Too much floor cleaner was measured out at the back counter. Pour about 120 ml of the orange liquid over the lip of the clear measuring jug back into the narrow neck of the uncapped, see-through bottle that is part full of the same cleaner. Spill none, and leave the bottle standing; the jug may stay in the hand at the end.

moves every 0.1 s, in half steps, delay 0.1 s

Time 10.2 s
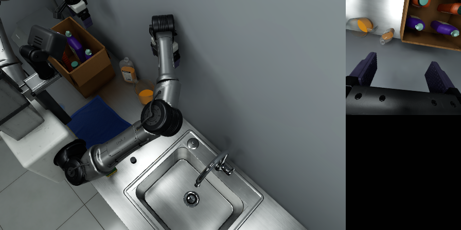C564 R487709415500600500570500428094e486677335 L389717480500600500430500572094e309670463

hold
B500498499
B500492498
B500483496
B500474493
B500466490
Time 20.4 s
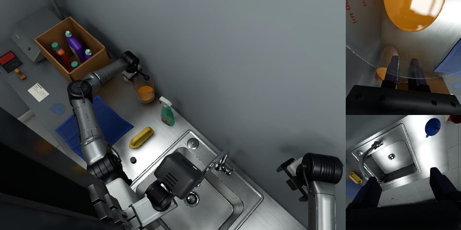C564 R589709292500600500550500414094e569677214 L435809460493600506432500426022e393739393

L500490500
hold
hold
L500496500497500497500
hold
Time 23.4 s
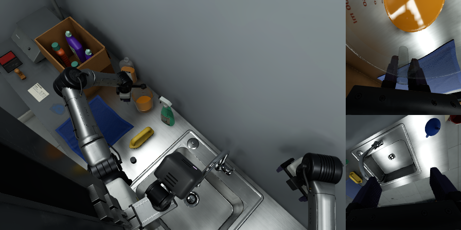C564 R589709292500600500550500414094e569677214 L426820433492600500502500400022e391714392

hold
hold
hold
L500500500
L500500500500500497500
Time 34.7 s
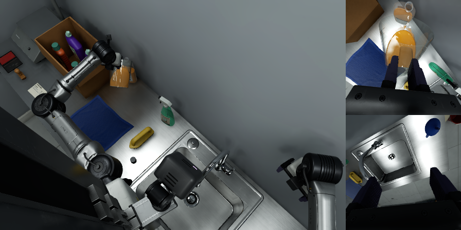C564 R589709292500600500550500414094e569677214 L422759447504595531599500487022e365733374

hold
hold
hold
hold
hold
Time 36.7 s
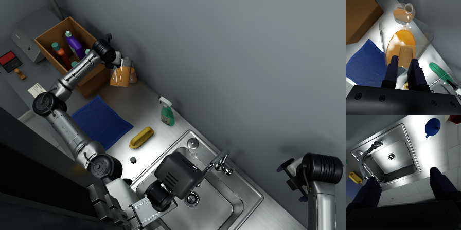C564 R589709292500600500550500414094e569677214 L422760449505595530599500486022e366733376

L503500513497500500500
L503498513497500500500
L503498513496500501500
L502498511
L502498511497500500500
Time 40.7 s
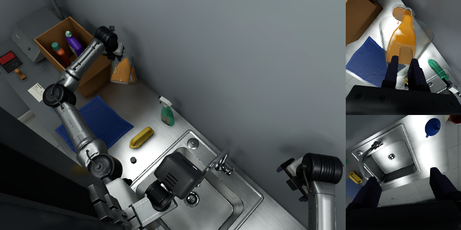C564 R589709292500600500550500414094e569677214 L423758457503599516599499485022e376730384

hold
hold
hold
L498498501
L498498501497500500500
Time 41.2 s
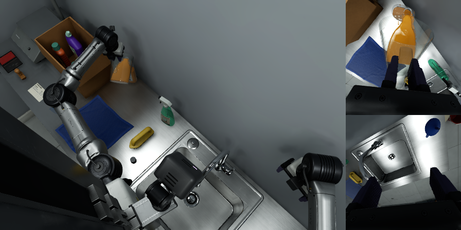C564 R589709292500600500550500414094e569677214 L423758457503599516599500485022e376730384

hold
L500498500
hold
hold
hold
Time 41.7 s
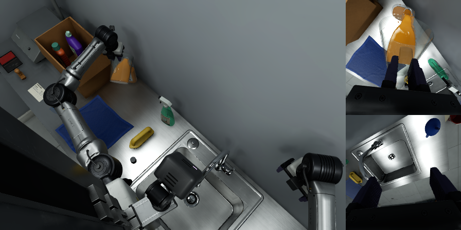C564 R589709292500600500550500414094e569677214 L423758457503599515599499485022e376730384

hold
hold
L500498503
hold
hold
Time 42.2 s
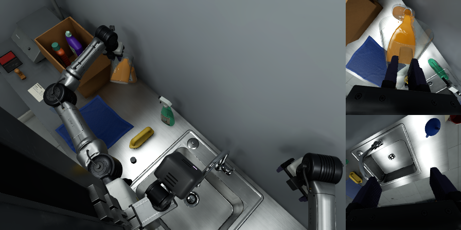C564 R589709292500600500550500414094e569677214 L423758457503599515599499485022e376730385

L500498500
hold
L500498500497500500500
hold
hold
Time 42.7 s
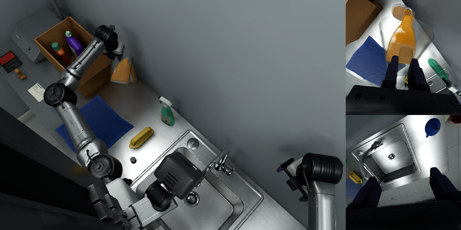C564 R589709292500600500550500414094e569677214 L423757457503599515599499485022e377730385

L500498500
hold
L500498503
hold
hold
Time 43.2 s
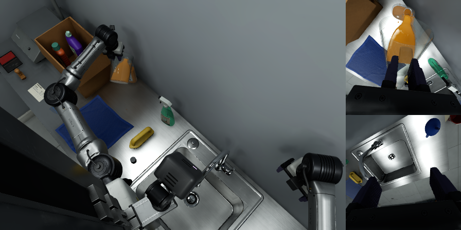C564 R589709292500600500550500414094e569677214 L423757457503599514599499485022e377730385

L500498500
L500498500498500501500
hold
hold
hold
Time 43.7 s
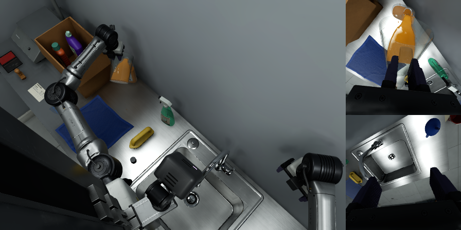C564 R589709292500600500550500414094e569677214 L423757458503599513599499485022e377729385

hold
hold
hold
hold
hold
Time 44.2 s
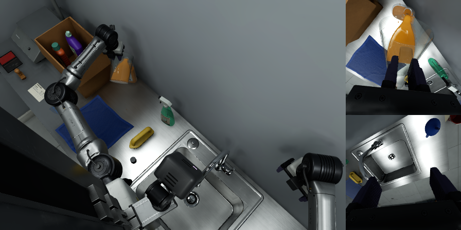C564 R589709292500600500550500414094e569677214 L423757457503599514599499485022e377729385

hold
hold
hold
L500498503497500500500
hold
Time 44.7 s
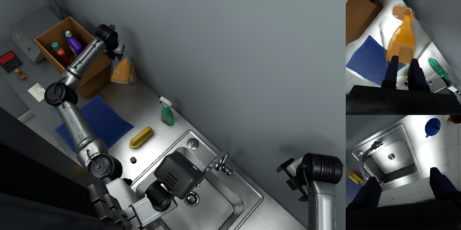C564 R589709292500600500550500414094e569677214 L423757457503599514599499485022e377730385

L501498502
hold
L500498500
hold
L501496502497500500500
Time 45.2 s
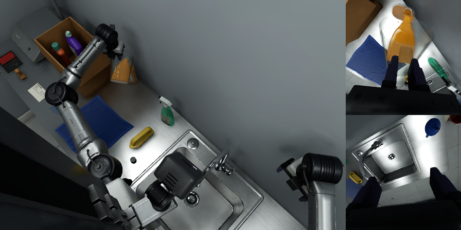C564 R589709292500600500550500414094e569677214 L423757458503599513599499485022e378729386

hold
hold
L498498501
hold
L500498503498498501500
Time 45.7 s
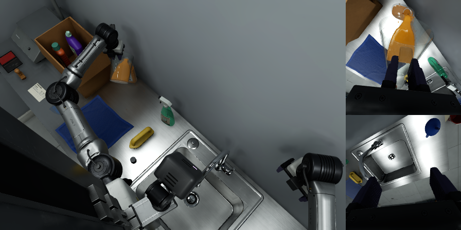C564 R589709292500600500550500414094e569677214 L423757458503599511599499485022e378729386

hold
hold
hold
hold
L498498501
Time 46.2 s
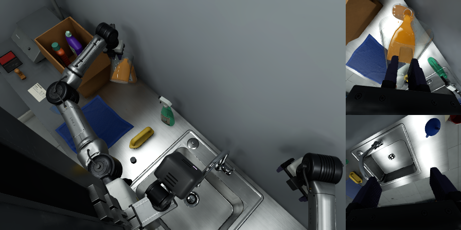C564 R589709292500600500550500414094e569677214 L423757458502599511599499486022e379729386

hold
hold
L501498502497500500500
hold
hold
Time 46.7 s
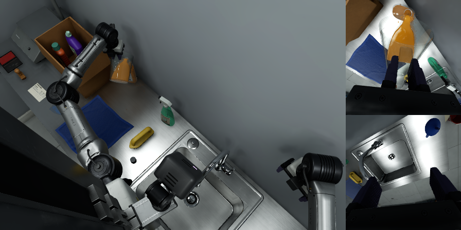C564 R589709292500600500550500414094e569677214 L423757459502599511599499486022e379729386

L500498500
hold
hold
hold
hold
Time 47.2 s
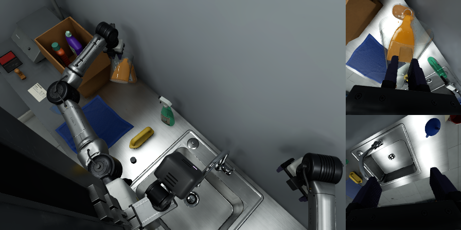C564 R589709292500600500550500414094e569677214 L423757459502599510599499486022e380729387

L500498500498500501500
hold
L500496503
hold
L501498502497500500500
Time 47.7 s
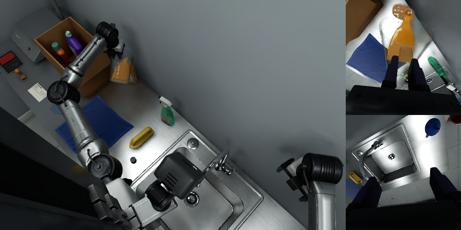C564 R589709292500600500550500414094e569677214 L423756459502600510599499486022e380729387

L500498500
L500498500
hold
hold
hold
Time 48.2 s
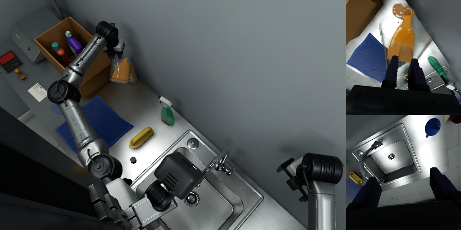C564 R589709292500600500550500414094e569677214 L423756459502600509599499486022e380729387

hold
hold
hold
hold
hold
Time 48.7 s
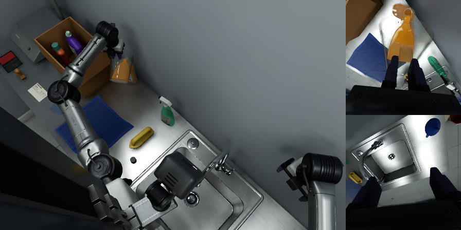C564 R589709292500600500550500414094e569677214 L423756459502600509599499486022e380729387

hold
hold
hold
hold
hold
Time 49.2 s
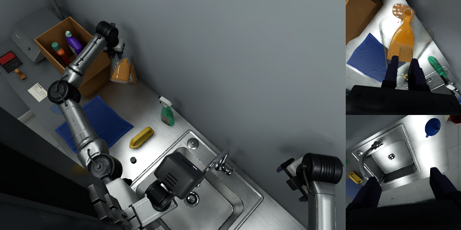C564 R589709292500600500550500414094e569677214 L423756459502600509599499486022e380729387

hold
L501498502
hold
hold
L498498501
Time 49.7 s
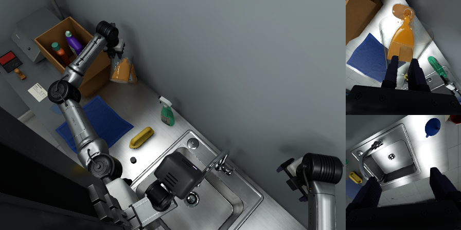C564 R589709292500600500550500414094e569677214 L423756459502600509599499486022e381729387

L498496501497500500500
hold
L501498502
L501498502
hold
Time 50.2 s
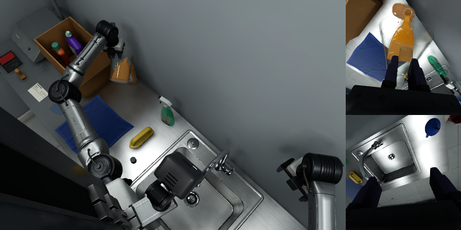C564 R589709292500600500550500414094e569677214 L423756459502600508599499486022e381729388

hold
L498498501498500501500
hold
L500496503
hold
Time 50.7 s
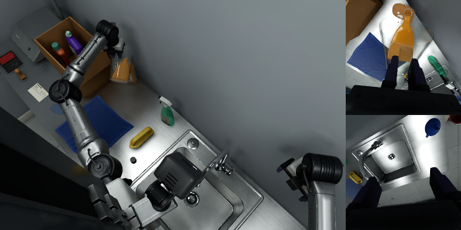C564 R589709292500600500550500414094e569677214 L423756460502600507599499486022e382729388

L500498500497500500500
L500498500
hold
hold
hold
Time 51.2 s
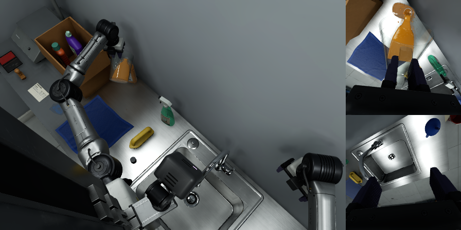C564 R589709292500600500550500414094e569677214 L423756460502600506599499486022e382728388

L500496503
hold
L500498500
L500500497502502499500
L500502494504500499500
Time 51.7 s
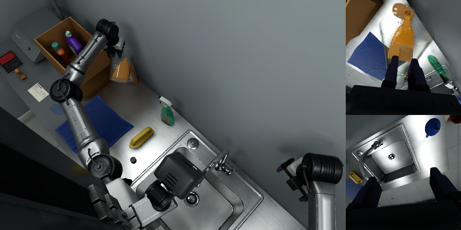C564 R589709292500600500550500414094e569677214 L423756460502600506599499486022e382728389

L499502493506500500500
L498504491506500500500
L498504491507500499500
L498504491507500499500
L498504491507500499500
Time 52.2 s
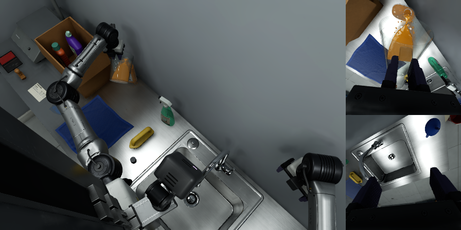C564 R589709292500600500550500414094e569677214 L423757458502599512599499486022e379729386

L499504490507500499500
L499504490509500498500
L499504490509500498500
L498506491509500498500
L499504490509500498500
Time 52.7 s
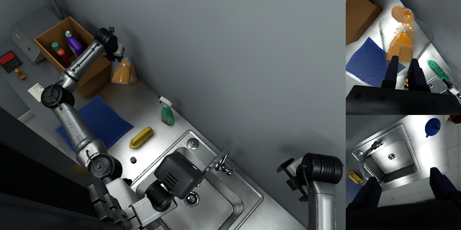C564 R589709292500600500550500414094e569677214 L423758456504598519599499486022e374730382

L499504490510500499500
L498504489510500499500e484514485
L498504489510500499500e481510484
L498504489511500498500e481508482
L497506487511500498500
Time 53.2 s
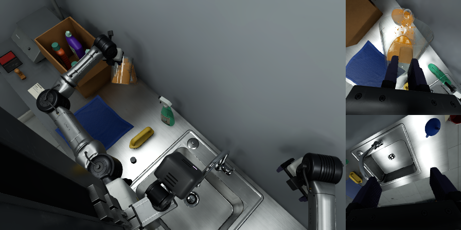C564 R589709292500600500550500414094e569678214 L423760453505596528599499486022e369732378

L497506484513500497500
L497510481517500498500
L496510477521500497500
L497512476521500497500
L496514474521500497500
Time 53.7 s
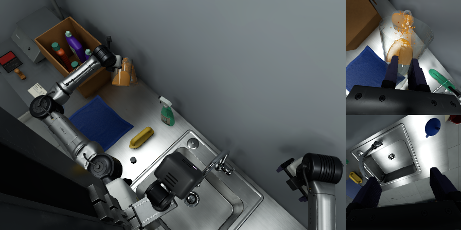C564 R589709292500600500550500414094e569677214 L422762448507590543599499486022e362734371

L497516476523500496500
L496518474524500497500
L496518474524502497500
L496518474523502496500e477520462
L496520474523500496500e475524458
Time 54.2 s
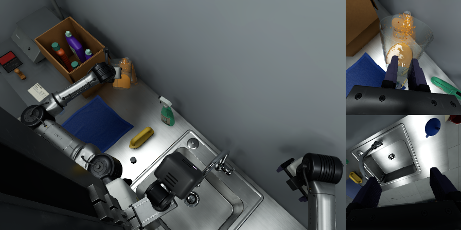C564 R589709292500600500550500414094e569677214 L421767442509579561599500485022e354736361

L496522474524500497500e479524460
L496524474524500497500
L496524474523500496500
L496526474523500496500
L495526476524500497500
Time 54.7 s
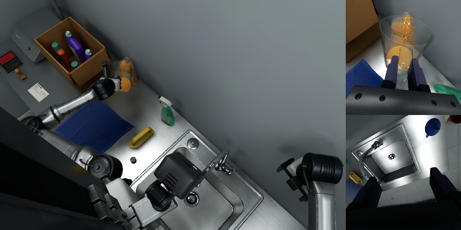C564 R589709292500600500550500414094e569677214 L420773435511563577599500485022e349743351

L496526477526500496500
L497524479523500496500
L498520483519500497500
L499516487517500498500
L499512493511500498500e500516484
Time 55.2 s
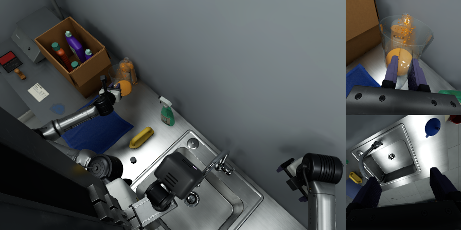C564 R589709292500600500550500414094e569677214 L419780429513546588599500485022e347753341

L499508496509500498500e498498494
Le497486503
hold
Le498490504
L500498500503500500500
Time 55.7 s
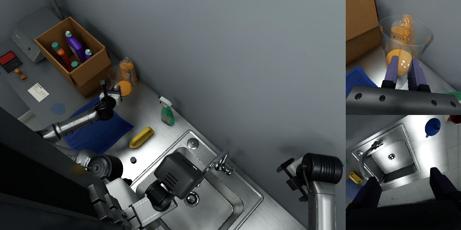C564 R589709292500600500550500414094e569677214 L419782428513540590599500485022e347753340

hold
hold
hold
hold
hold
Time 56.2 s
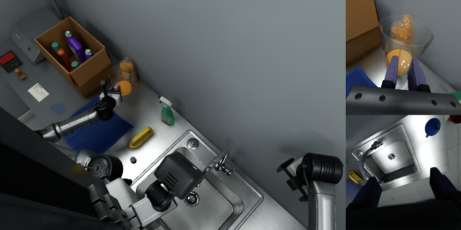C564 R589709292500600500550500414094e569678214 L419782428513540591599500485022e346753340

hold
hold
hold
hold
hold
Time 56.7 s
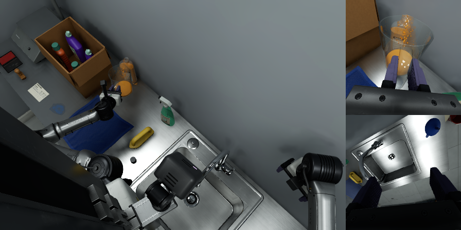C564 R589709292500600500550500414094e569678214 L419782428513540591599500485022e346753340

hold
hold
hold
hold
hold
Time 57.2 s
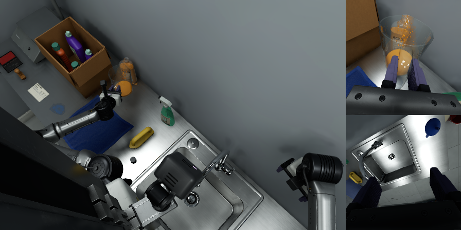C564 R589709292500600500550500414094e569678214 L419782428513540591599500485022e346753340

hold
hold
hold
hold
hold
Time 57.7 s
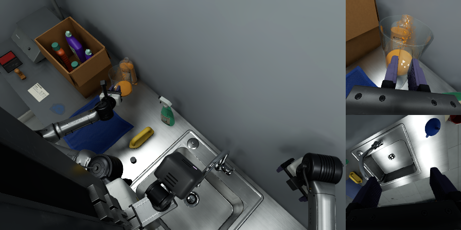C564 R589709292500600500550500414094e569678214 L419782428513540591599500485022e346753340

hold
hold
hold
hold
hold
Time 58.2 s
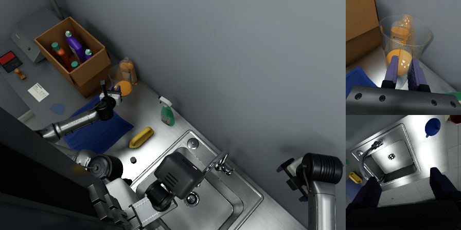C564 R589709292500600500550500414094e569678214 L419782428513540591599500485022e346753340

hold
hold
hold
hold
hold
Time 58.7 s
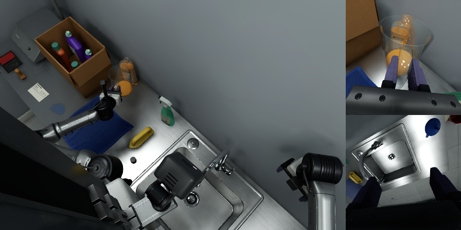C564 R589709292500600500550500414094e569678214 L419782428513540591599500485022e346753340

done
